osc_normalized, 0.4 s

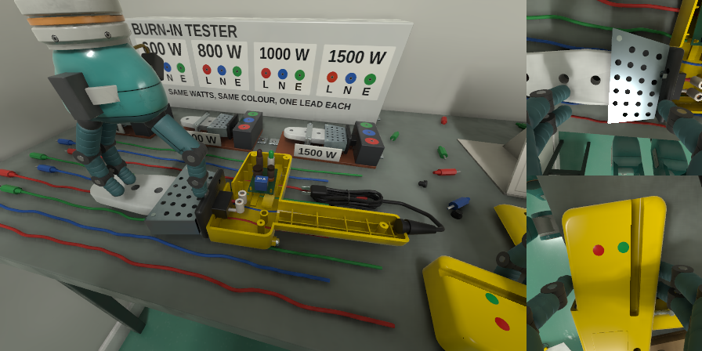R 287 -197 35, 2 1 -100, 98 -21 2, 79, tips 0 -50 145, 12 46 146, -12 46 147. L 342 191 75, 0 -3 -100, 8 -100 3, 90, tips 0 54 145, 12 -53 147, -12 -53 147. Base. Head 14 40. Camera 190 20 244, 75 18 -64, 23 -97 0

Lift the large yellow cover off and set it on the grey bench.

[-0.001, 0.000, -0.065, 0.000, 0.000, 0.000, -0.02, 0.000, 0.000, 0.000, 0.000, 0.000, 0.000, 0.000, 0.000, 0.000, 0.000, 0.000, 0.000, 0.000, 0.000, 0.000, -0.47, 0.000, 0.000, 0.000, 0.000, 0.000, 0.000, 0.000, 0.000, 0.000, 0.000, 0.000, 0.000, 0.000, 0.000]
